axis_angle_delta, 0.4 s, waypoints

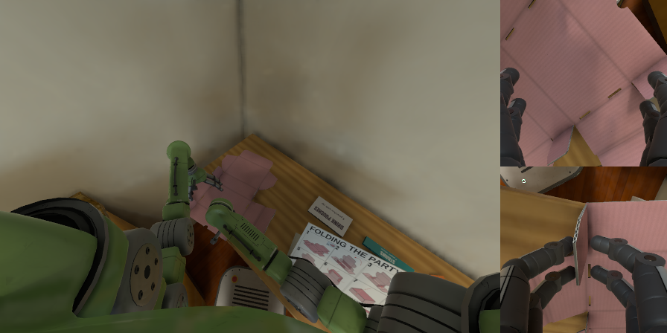R 309 134 65, 8 -4 -100, 38 93 0, 14, tips 18 -15 147, 18 15 147, -18 15 147, -18 -16 147. L 445 282 131, -10 -24 -97, -40 90 -18, 126, tips 18 74 146, 18 -74 146, -18 -74 147, -18 74 147. Base. Camera 105 14 842, 59 9 -80, 16 -99 0

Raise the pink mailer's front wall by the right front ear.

right gripper: 0.0; thumb: 0.0 0.8 0.0; index: 0.0 -0.8 0.0; middle: 0.0 -0.9 0.0; ring: 0.0 0.8 0.0
left position: 0.0 -0.1 0.0; thumb: 0.0 0.0 0.1; index: 0.0 0.0 0.1; middle: 0.0 0.0 0.0; ring: 0.0 0.0 0.0
base: 0.0 0.0 0.0
